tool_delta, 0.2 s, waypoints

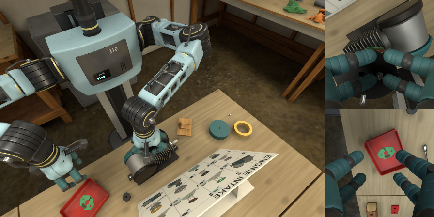R -310 507 150, 0 100 0, 54 0 -84, 41, tips 18 -29 131, 19 29 131, -19 28 131, -19 -29 131. L -80 545 238, 0 100 0, -100 0 -8, 7, tips 19 12 109, 19 -11 109, -19 -12 109, -19 12 109. Base. Camera 723, -5 79 61, 100 7 0

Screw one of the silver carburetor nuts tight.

R500500500500500500501t500500500i500500500m500500500r500500500 L500500500500500500494t500495500i500505500m500505500r500495500 B500500500
